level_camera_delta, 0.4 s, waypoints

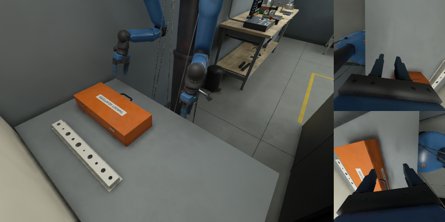R -281 551 922, -20 94 -26, 60 33 73, 74. L 116 559 579, -9 99 -11, -63 -14 -76, 32. Base. Camera 701, 3 69 73, 100 -4 0

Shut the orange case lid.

R497499504501500500500 L500500500 B500500500
